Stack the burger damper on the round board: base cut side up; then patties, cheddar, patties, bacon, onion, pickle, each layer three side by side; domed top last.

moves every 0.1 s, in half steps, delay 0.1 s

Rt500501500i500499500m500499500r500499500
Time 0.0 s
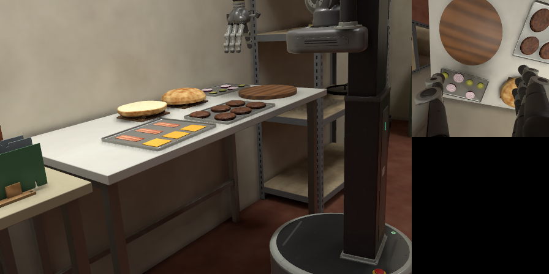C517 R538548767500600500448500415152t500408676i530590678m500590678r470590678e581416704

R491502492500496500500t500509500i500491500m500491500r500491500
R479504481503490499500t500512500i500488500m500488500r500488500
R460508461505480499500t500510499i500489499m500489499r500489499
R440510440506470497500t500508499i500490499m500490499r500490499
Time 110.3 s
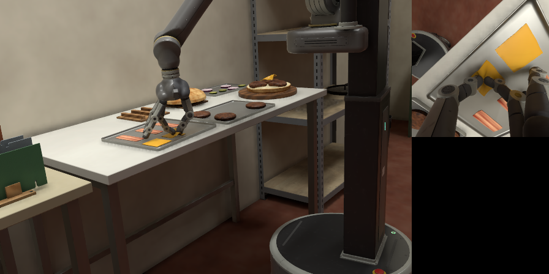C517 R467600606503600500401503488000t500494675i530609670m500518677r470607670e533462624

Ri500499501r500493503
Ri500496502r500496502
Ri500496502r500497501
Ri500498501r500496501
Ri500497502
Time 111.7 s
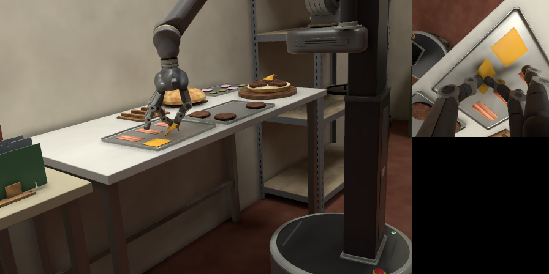C517 R465589606500600499401500488000t500494675i530597676m500518677r470594676e537455625

R530448564i500499500
R545472586
R552488594
R554496598501502498500
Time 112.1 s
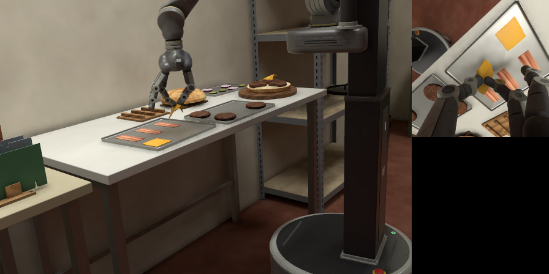C517 R471577619499600499401499488000t500494675i530595676m500518677r470594676e543442633

R554494598
R553494600
R553496600500502500500
R553496600e521470544
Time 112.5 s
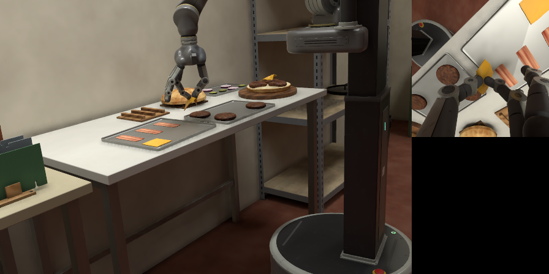C517 R483576640499600499401499488000t500494675i530595676m500518677r470594676e547432644

R554494598501502498500
R554494598
R553496600
R553496600
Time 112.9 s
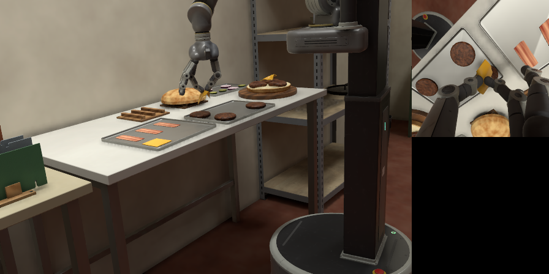C517 R495575662499600499401499490000t500494675i530595676m500518677r470594676e552425655

R554494598501502498500
R555494596
R553496597
R553496600
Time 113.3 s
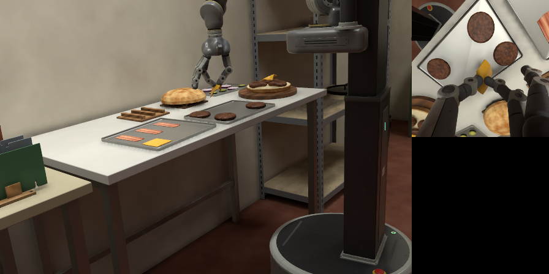C517 R507574684499600499400499490000t500494675i530595676m500518677r470594676e557421668

R553494600500502500500
R554494598
R554496598
R553496597501502498500e517498539
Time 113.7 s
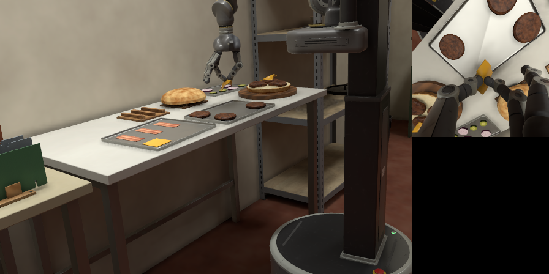C517 R519573706499600499400499491000t500494675i530595676m500518677r470594676e562419680

R553494597e515500538
R553494597
R555496601503502499500
R555496601
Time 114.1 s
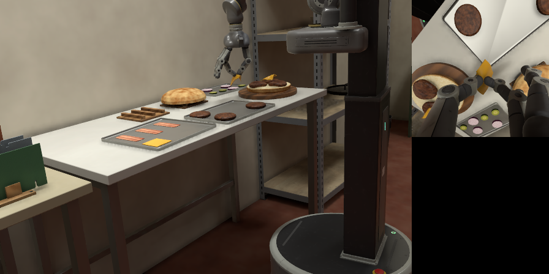C517 R531572728499600499400499492000t500494675i530595676m500518677r470594676e567418691

R553494597
R552494594500502500500
R550498591
R537506568
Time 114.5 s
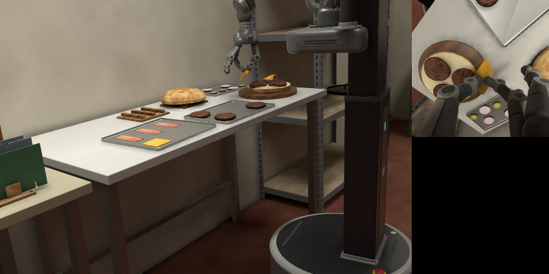C517 R543571749499600499400499493000t500494675i530595676m500518677r470594676e571420702

R523510541
R509508517
hold
hold
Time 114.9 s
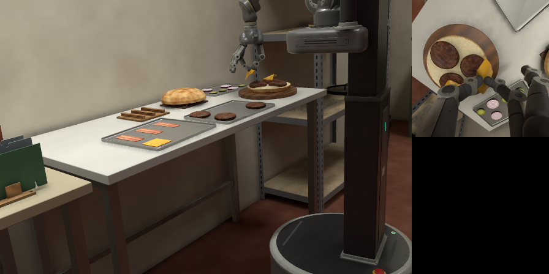C517 R549572760499600499400499494000t500494675i530595676m500518677r470594676e572422709

hold
R500500500
hold
hold
R498514499503500499500
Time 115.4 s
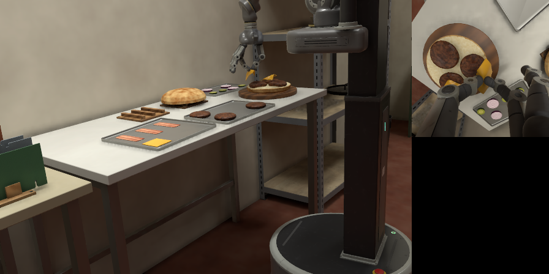C517 R549572760500600499400499493000t500494675i530595676m500518677r470594676e572422708

R501528498
R517530498
R536522502
R545522503
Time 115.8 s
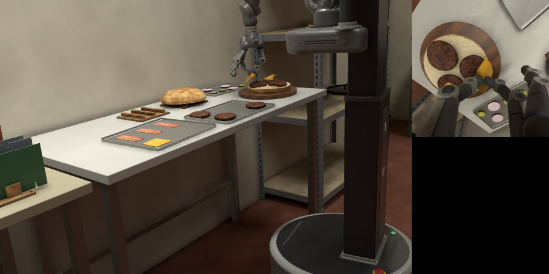C517 R550577760500600500400500493000t500494675i530595676m500518677r470594676e571424711

R540528502
R522530501
R507526500r500501500
R503516499t500499499i500508497m500495498r500508497
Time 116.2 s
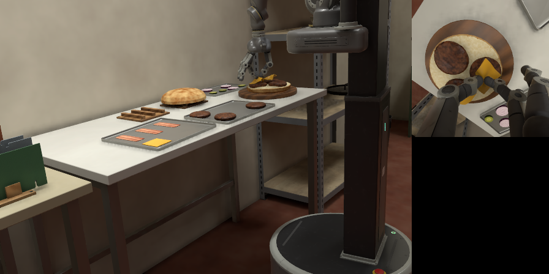C517 R558583760500600500400500493000t500494675i530595676m500518677r470594676e573426716

Rt500488500i500517491m500501500r500519489
Rt500480501i500521487m500506501r500522487
Rt500481501i500516489m500507501r500519487
Rt500484501i500515489m500506501r500513490
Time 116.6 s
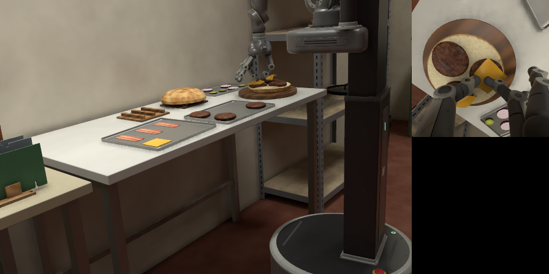C517 R558585760500600500400500493010t500485675i530610668m500519677r470612667e573428718

Rt500493501
Rt500498500
Rt500501500
hold
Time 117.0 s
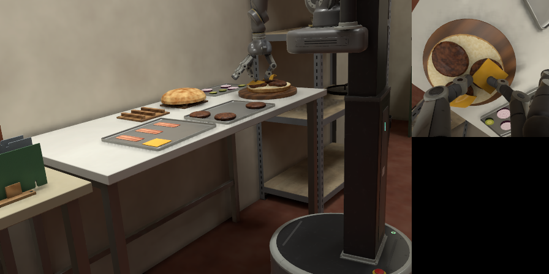C517 R558585760500600500400500493029t500472676i530624657m500525678r470624657e573428718

hold
R498480499
R498458499e503478467
R500434500e512466451
R498424496498500499500e524462447
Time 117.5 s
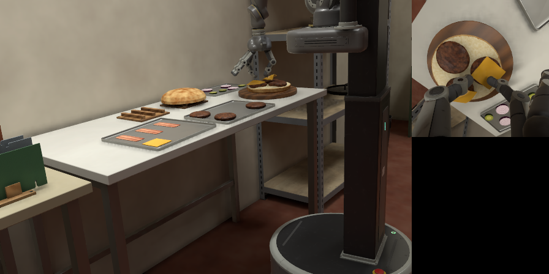C517 R558579760500600500400500493029t500473676i530624657m500525678r470624657e573425714

R492440486
R481468468
R463492440
R448502415
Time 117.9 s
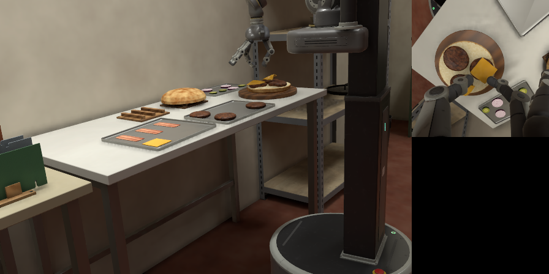C517 R555568755500600500400500494029t500473676i530625657m500525678r470624657e577418704

R439506401501498498500
R436506394
R435508392
R435508392498498499500
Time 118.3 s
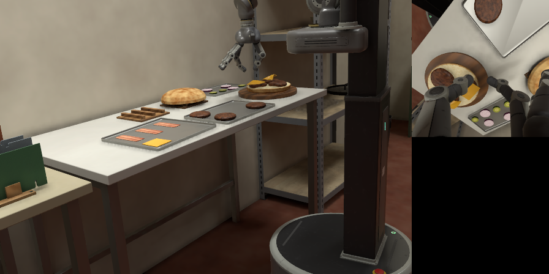C517 R541569733501600501400501493029t500473676i530625657m500525678r470624657e573416693

R434506391
R434506391
R435506392
R435506392499498502500e470508444
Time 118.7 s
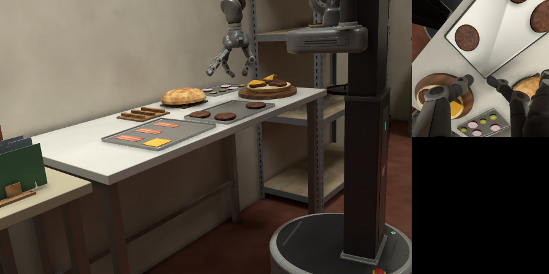C517 R527571709502600500400502492029t500473676i530625657m500525678r470624657e567416682

R434506393e468512443
R435508392498498499500e471514446
R435506392498498499500
R434506393
